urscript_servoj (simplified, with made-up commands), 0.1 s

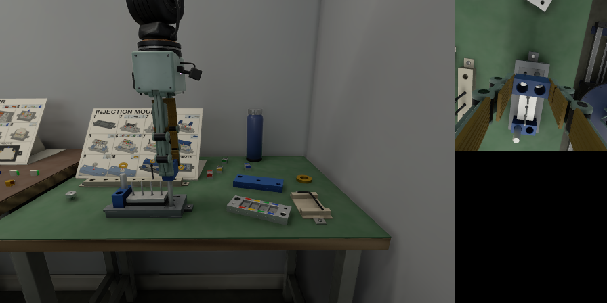R joints 31 40 115 -1 25 60, 617 -358 915, -1 0 -100, -100 2 1, 57. Torso joints 166. Base. Camera 97 -494 1089, 96 -1 -28, -1 -100 -1
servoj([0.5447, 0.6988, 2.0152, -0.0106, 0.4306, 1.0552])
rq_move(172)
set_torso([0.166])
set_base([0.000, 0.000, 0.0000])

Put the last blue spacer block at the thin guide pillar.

servoj([0.5448, 0.7263, 2.0181, -0.0111, 0.3990, 1.0561])
rq_move(179)
set_base([0.000, 0.000, 0.0001])
